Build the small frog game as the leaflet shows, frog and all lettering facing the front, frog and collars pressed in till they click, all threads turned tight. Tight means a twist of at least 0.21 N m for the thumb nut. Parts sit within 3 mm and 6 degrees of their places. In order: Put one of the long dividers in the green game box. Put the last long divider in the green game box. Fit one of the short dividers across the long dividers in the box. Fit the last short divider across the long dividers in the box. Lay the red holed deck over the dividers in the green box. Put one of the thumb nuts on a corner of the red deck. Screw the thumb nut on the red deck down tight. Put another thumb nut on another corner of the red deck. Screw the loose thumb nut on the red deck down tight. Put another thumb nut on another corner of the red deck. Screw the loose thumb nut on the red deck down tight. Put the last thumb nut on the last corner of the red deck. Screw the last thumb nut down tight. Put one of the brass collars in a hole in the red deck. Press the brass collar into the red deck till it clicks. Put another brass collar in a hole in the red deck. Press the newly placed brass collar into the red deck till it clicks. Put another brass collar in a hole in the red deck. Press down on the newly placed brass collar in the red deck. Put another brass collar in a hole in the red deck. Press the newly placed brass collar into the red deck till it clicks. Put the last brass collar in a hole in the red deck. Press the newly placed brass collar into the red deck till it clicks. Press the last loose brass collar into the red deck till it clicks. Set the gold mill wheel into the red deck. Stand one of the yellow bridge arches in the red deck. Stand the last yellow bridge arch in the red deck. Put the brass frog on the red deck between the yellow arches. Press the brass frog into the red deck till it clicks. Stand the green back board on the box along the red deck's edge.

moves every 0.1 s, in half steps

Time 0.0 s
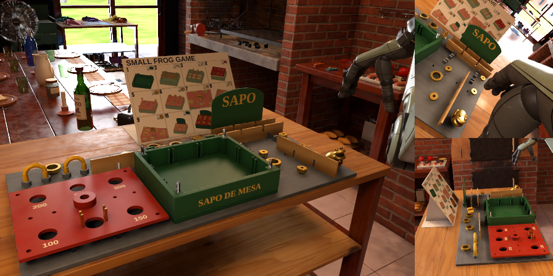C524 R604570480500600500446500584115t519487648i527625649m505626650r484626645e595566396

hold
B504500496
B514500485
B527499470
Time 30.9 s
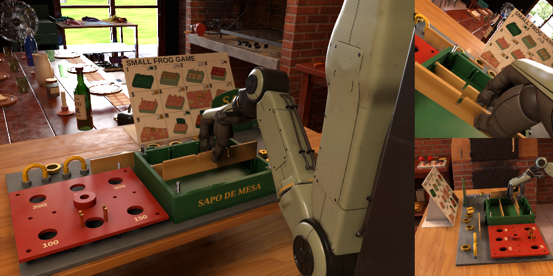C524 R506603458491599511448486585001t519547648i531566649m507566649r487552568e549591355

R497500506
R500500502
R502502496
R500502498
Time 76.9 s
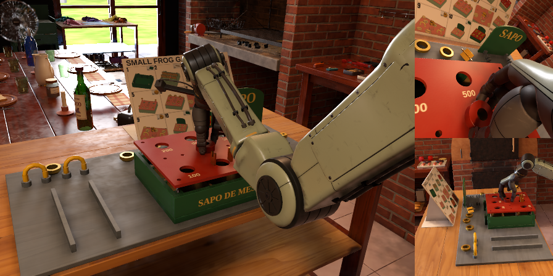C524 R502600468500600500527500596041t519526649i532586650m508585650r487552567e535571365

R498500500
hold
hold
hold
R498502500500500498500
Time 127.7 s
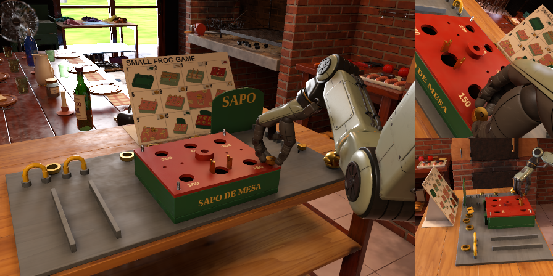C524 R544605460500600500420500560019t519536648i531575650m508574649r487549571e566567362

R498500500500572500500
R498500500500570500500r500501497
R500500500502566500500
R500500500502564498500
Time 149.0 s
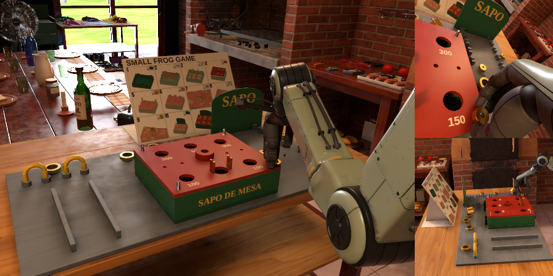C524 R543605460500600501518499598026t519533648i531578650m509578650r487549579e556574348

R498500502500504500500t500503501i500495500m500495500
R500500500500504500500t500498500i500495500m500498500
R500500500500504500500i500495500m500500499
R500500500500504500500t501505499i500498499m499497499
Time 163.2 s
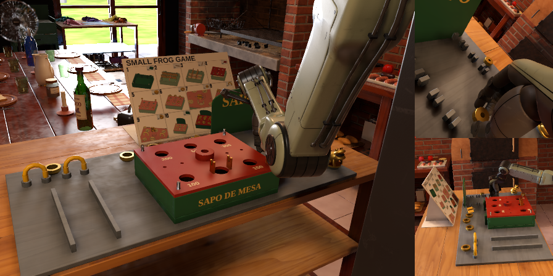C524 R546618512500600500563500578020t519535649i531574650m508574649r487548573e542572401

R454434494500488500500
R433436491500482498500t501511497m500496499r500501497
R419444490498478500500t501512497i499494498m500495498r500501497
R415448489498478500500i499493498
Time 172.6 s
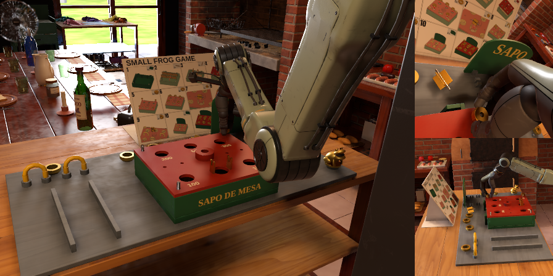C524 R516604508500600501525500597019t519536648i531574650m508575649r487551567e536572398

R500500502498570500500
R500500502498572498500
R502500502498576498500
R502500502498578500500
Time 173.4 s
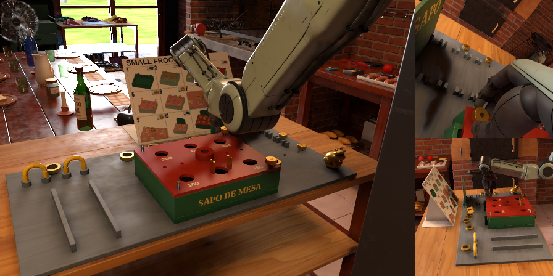C524 R516604508500600501599500517019t519536648i531574650m508574649r487551567e521556419

R502498500498518500500
hold
hold
R502500500498498500500t502507498i499497499m500498499
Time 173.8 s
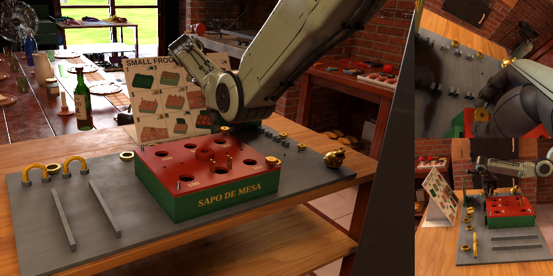C524 R515604508500600501600500509019t519536648i531574650m508574649r487551567e520554422

R502500500498490500500t500501500i500499500m500499500
R502500500498464502500t500499500i500501500m500501500
R502500500498438502500m500501500
R502500498500426500500i500502500m500502500
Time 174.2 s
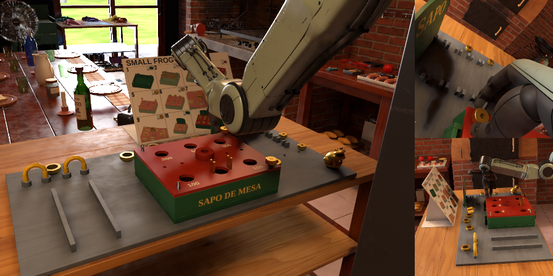C524 R516604508500600500594500534023t519533649i531575650m508575649r487551567e523559416

R500500498502422500500t499500500
R500502498500420500500t499498500i500503500m500503500
R502502498500422500500
R502502500500426502500i500503500m500502500r500499504
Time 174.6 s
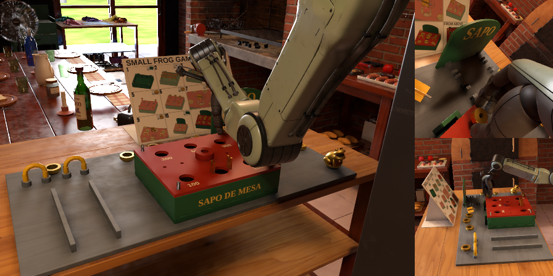C524 R516604508501600500558500581027t518532649i531578650m508578649r487551567e531569403

R500502500500428502500t501500499i500503500m500502500r500498506
R498502500502430502500t501500500r500499506
R498502500502432502500r500499507
R500500498500434502500r500499506
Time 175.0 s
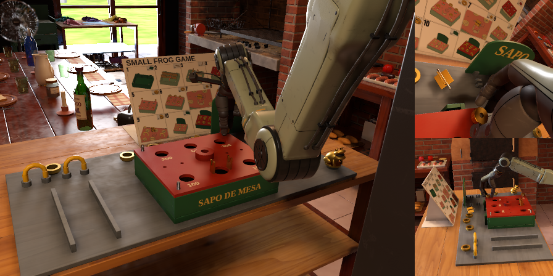C524 R516604508501600500509500600030t519531649i531580650m508580649r487549574e538572398

R502500500500434502500m500501501r500499505
R500502500500434502500
R500500500500434502500
R500500500500432502500
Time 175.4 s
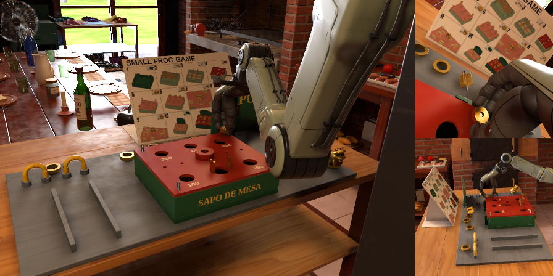C524 R516604508501600500459500591031t519531649i531580650m508581650r487548579e543572401

R500500502500430502500
R500500502500428502500
R500500500498426502500
R500500500498422502500
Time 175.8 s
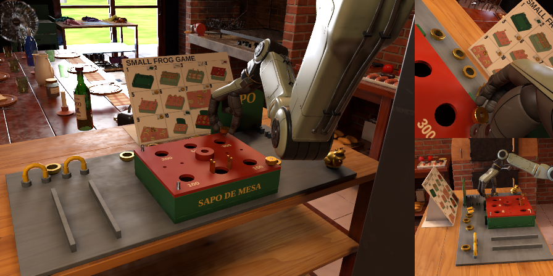C524 R516604508501600501422500563031t519531649i531580650m508581650r487548579e546566411

R500498500498422502500
R500498500498424502500
R500498500500424502500
R500498500500430502500
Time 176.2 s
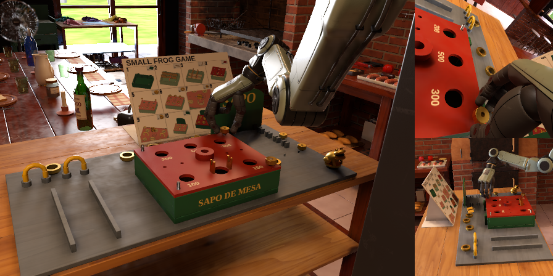C524 R516604508500600501400500501031t519531649i531580650m508581650r487548579e547554427

R500498500498440500500
R500496500498446500500
R500498500498448500500
R498498500500458500500
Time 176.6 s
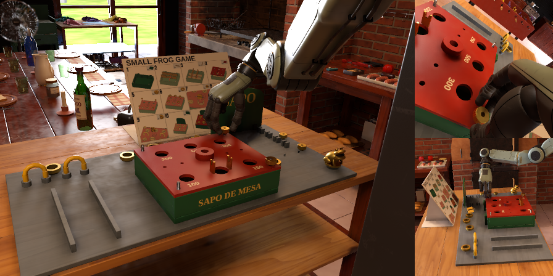C524 R516604508500600500409500458031t519531649i531580650m508581650r487548579e545540440

R498498500500478500500
hold
hold
hold
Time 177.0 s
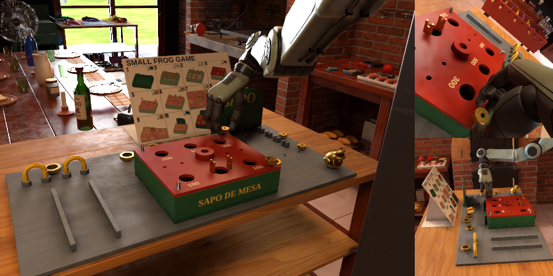C524 R516604508500600500414500449031t519531649i531580650m508581650r487548579e544536443

R500500500500502500500t500504500i500498500m500497500
R500500500500504500500t500506500i500496500m500494500
R500500500500504500500
R500500500500504500500t501500500i500496500m500494500
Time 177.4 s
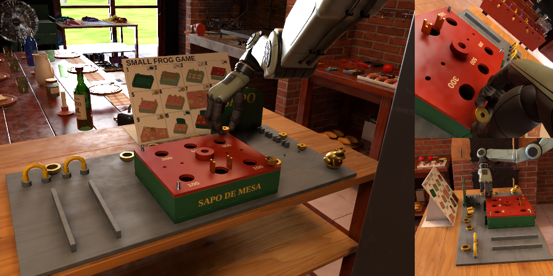C524 R516604508500600500413500451023t519535649i531577650m508577650r487548579e544537442

R500500500500504500500i500496500m500499499
R500500500500508500500i499495500
R502500500500526500500t500505499i499500500m500497499
R502500500500546500500t500510498i499499499m500495499r500500498
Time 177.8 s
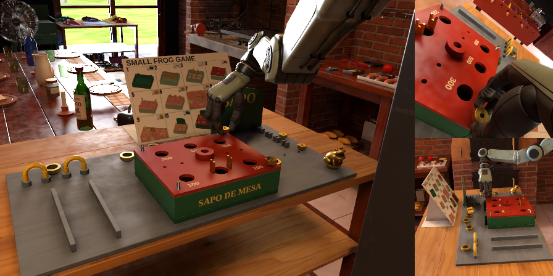C524 R516604508500600500408500461022t520534649i531575650m508576650r487548579e545541439

R502502500500554500500t501513497i499496498m500493498r500500496
R500500498500558500500t501513497i499494498m500492497
R500500500500566500500r500500497
R500500500500572500500r500500497
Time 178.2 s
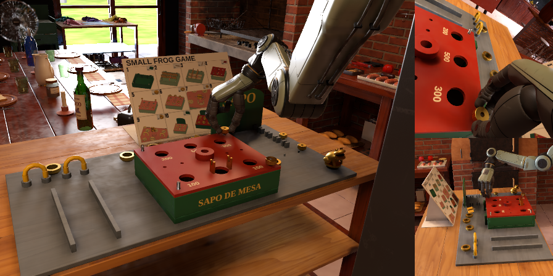C524 R516604508500600500400500505019t519537649i531575650m508575650r487549575e547555426

R500500500502576500500r500500497
R500500500502576500500r500501497
R500500500502576500500r500501497
R500500500500574500500
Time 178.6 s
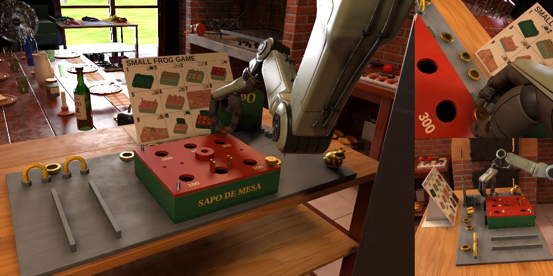C524 R516604508500600500420500560019t519537649i531575650m508575650r487549571e546567410

R500500500500572500500r500501497
R500500500502570500500
R500500500502568500500
R500500502500564500500r500501499
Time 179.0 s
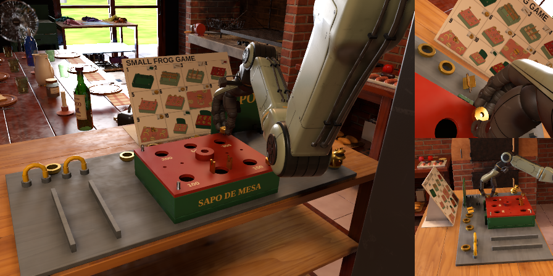C524 R516604508499600500463500593019t519537649i531575650m508575650r487550568e543572400

R500500502500564498500
R500500500500566498500
R502500500500566500500
R502500502500566500500
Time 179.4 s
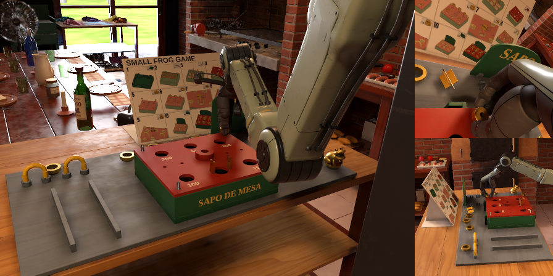C524 R516604508499600500512500599019t519536649i531575650m508574650r487551568e538572398

R502500502500568498500
R502500500500570498500
R502500500498572500500
R502500502498576500500
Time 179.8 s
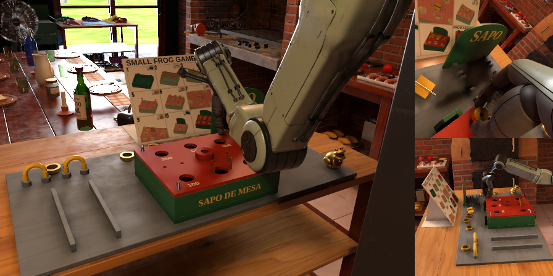C524 R516604508499600501561500579019t519536649i531575650m508574650r487551568e531569403

R502500502498578498500
R502500500498578498500
R502500500498578500500
R502500500498574500500
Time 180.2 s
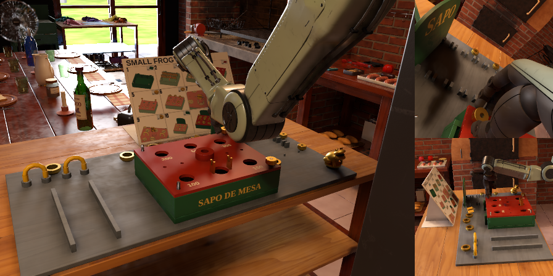C524 R516604508500600501595500530019t519536649i531574649m508574650r487551568e522559416

R502498500498548500500
hold
hold
Rt502511497i500497499m500494498
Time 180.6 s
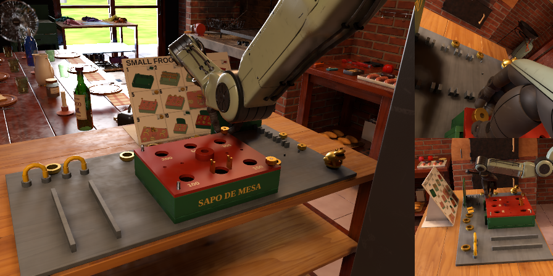C524 R516604508500600501600500509019t518536649i530574649m508574650r487551568e520553422

R502500500498492500500t501504499i500499500m500498499
R502500500498464500500t499500500i500501500m500501500
R502500500500436502500t499500500
R502500498500424502500t500500499i500501500m500501500
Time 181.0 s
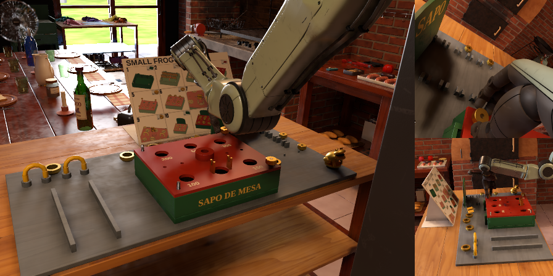C524 R516604508500600500594500534022t518534649i531575649m508575650r487551568e523559416

R502502498500422500500t500500499i500501500m500501500
R500502498500420500500t500499500i500503500m500503500
R500502498500422500500t500497500i500504500m500504500
R500502500502426500500t500497500i500503500
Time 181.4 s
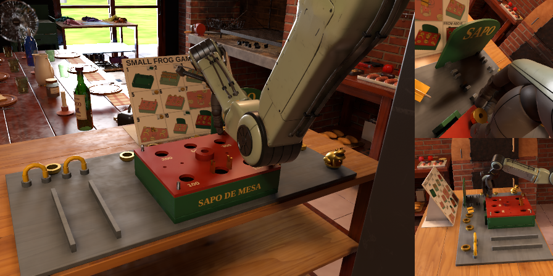C524 R516604508501600500559500581027t518532649i531578649m508578650r487551568e531569403

R500502500502428502500m500503500r500499502
R500502498500430502500t501500500i500501500r500498506
R500502500500432502500t501501500r500497508
R500502500500432502500r500498507
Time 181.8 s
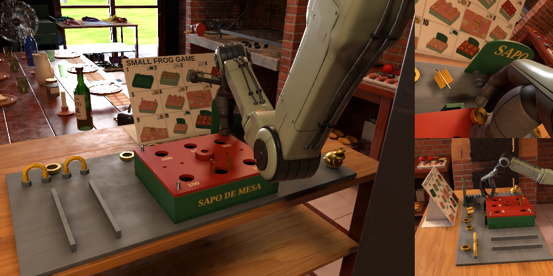C524 R516604508501600500509500600031t519530649i531580649m508581650r487549573e538572398

R500500500500432502500t500501500r500500505
R500500500500434502500i500501501r500500503
R500500500500434502500r500500502
R498500500500432502500
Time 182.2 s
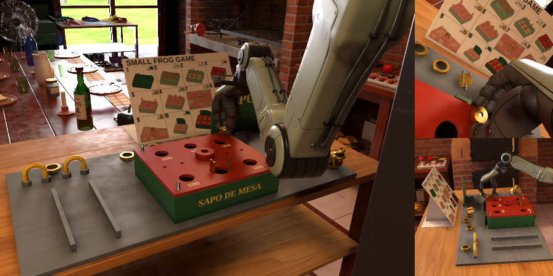C524 R516604508501600500459500591031t519531649i531581650m508581650r487548579e543572401

R498500500500430502500r500500501
R500502500500428502500
R500500500498426502500
R500498500498422502500
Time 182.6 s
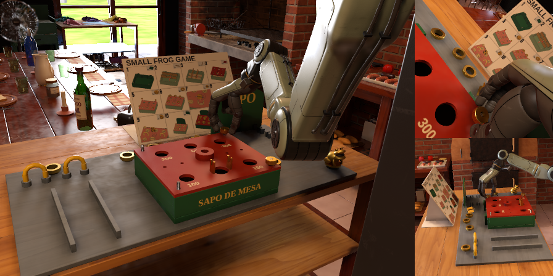C524 R516604508501600501418501557031t519531649i531581650m508581650r487548580e546566411

R500498502498420502500
R500500500498422502500
R500498500498426502500
R500498500498430502500
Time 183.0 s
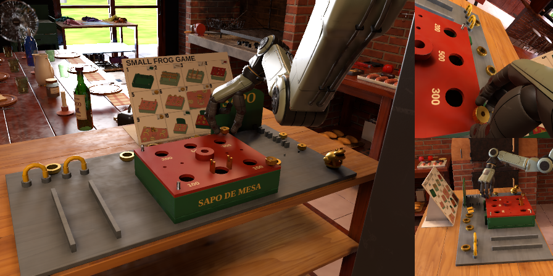C524 R516604508501600501400501501031t519531649i531581650m508581650r487548580e547554427

R498496500498438502500
R498496500500446502500
R500498500500450500500
R500500500498458500500
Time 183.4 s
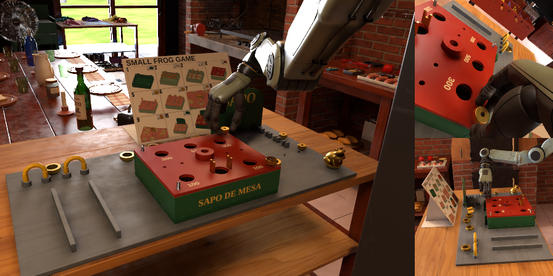C524 R516604508500600501409500458031t519531649i531581650m508581650r487548580e545540440

R498498500498478500500
R500498500500494500500
hold
hold
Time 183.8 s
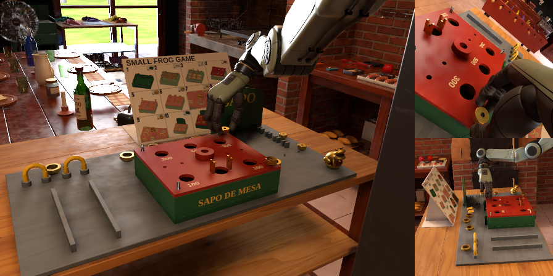C524 R516604508500600500414500449031t519531649i531581650m508581650r487548580e544535443

R500500500500502500500t500503500i500495500m500497500
R500502500500504500500t500506500i500493500m500495500
R500502500500506500500i500493500m500495500
R500500500t500505500m500494500
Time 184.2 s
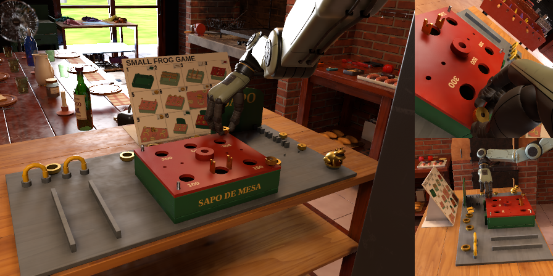C524 R516604508500600500413500451023t519535649i531576651m508577650r487548580e544536442

R500500500500504500500t500503499i499496499m500498499
R500500500500508500500t501508498i499495498m500497498r500500498
R500500500500526500500t501509497i499494498m500496498r500500496
R500500500500544500500
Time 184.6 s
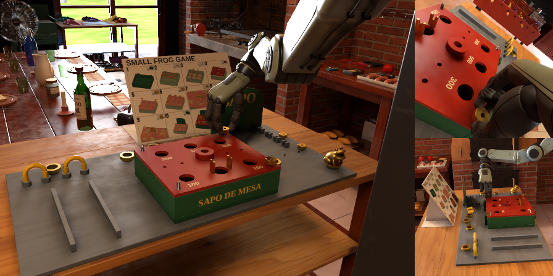C524 R516604508500600500408500461020t519536649i531575650m508576650r487548578e545541439

R500500500500552500500r500500496
R500500500500556500500t502510498i499493498m499496498r500500497
R500500500500564500500t502511497m499495498r500500497
R500500500502572500500t502512497r500501497
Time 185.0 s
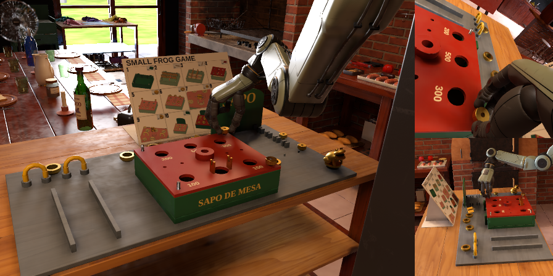C524 R516604508500600500400500504020t519536648i532574650m508575649r487548573e547555427

R500500500502574500500r500501497
R500500500500576500500r500501497
R500500502500578500500i498493497r500501497
R500500502502576500500
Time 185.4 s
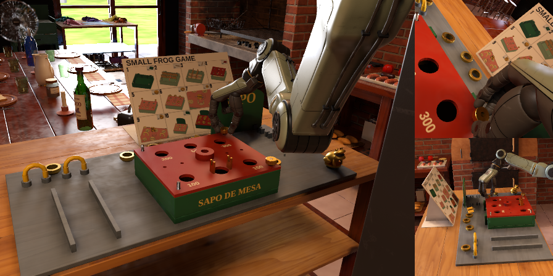C524 R516604508500600499419500559019t519536648i532574650m508575649r487550569e546566411

R500498500502570500500
R502498500500568500500t502512497r499502499
R502500502500568498500
R500498502500566498500
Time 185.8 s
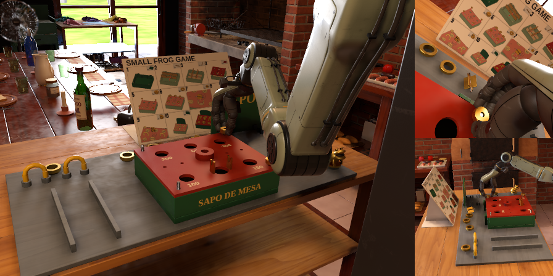C524 R516604508500600500461500592019t519536648i531574650m508574649r486552567e543572400

R500498500502566500500
R502498500502566500500
R502498502500564498500
R502498502500564498500
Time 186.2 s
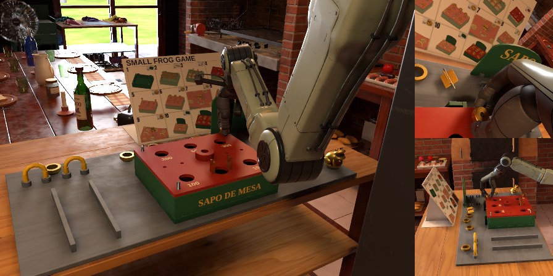C524 R516604508500600500511500599019t519536648i531574650m508574649r486552567e538573398

R502498500500568500500
R502500500498572500500
R502500502498572498500
R502498502498574498500
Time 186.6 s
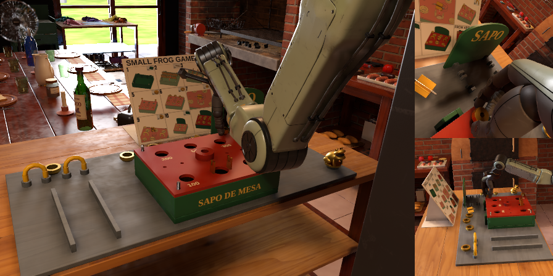C524 R516604508500600501560500580019t519536649i531574649m508574649r486552567e531569403

R502498500498578500500
R502498500498578500500
R502498500498578500500
R502498500498576500500
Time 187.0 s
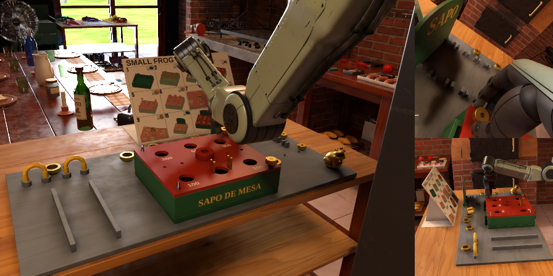C524 R516604508499600501592500539019t518536649i531574649m508574649r486552567e523559416

R502498500498552498500
hold
hold
R504498499498500502500
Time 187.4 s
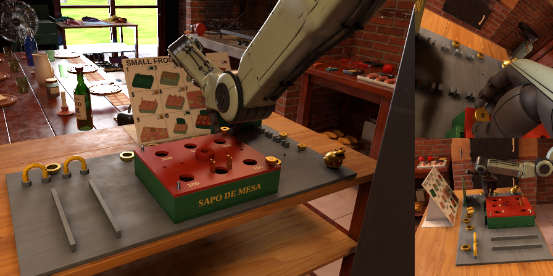C524 R515604508501600501600499510019t518536648i531573649m507574649r486552567e520553422

hold
Rt504511497i499495499m500498499
Rt502505499i500498500m500499500
R502498498500496500500t500499500i500501500m500501500
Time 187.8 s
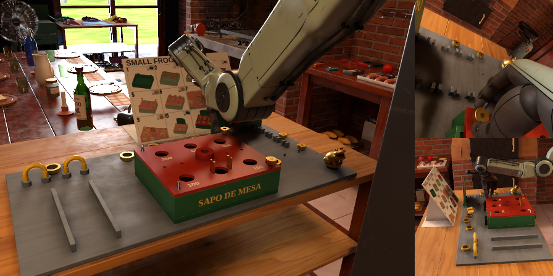C524 R516604508500600501600500509020t518535649i531574650m507574649r486552567e520553422

R502500500500470500500
R502502500498440502500i500501500m500501500
R502502496498426502500t500500499i500501500m500501500
R502502496500422500500t499499500i500503500m500502500
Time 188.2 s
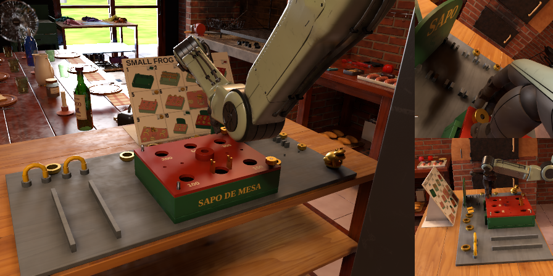C524 R516604508500600500589500545024t518533649i531575650m507576649r486552567e524562413

R500502498500422500500t499498500i500504500m500504500
R500502498500422500500t499498500m500503500
R502502498500426500500t500499500r500499501
R500502498500428500500t501500500i500501500m500501500r500498506
